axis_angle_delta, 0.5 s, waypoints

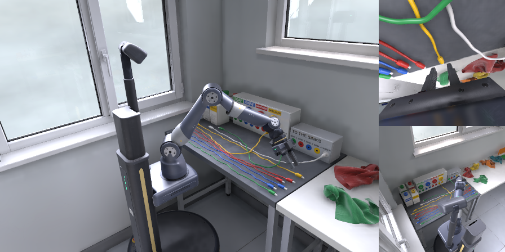R 456 -486 55, 1 -67 -74, 100 0 1, 28. Base. Camera -571 -1114 812, 51 75 -42, 81 -58 -6

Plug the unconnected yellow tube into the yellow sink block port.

position: 0.0 -3.0 -3.4; rotation: 0.07 0.08 -0.99 0.5
base: 0.0 0.0 0.0
